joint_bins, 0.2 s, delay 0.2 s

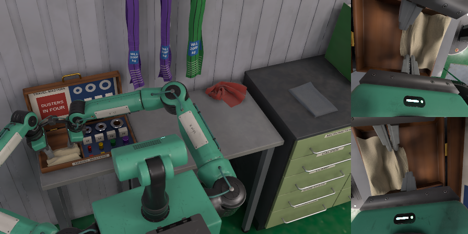R joints 106 1 -110 76 -74 58 -17, 641 152 28, 18 26 -95, 98 -5 17, 0. L joints 88 48 -83 92 103 -87 -48, 619 236 26, -7 -27 -96, -100 6 6, 3. Torso joints 462. Base. Camera -528 221 1282, 65 -30 -70, -40 -92 3

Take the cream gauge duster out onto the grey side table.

131 130 131 129 130 130 127 19 128 128 128 128 128 128 128 12 128 128 128 128
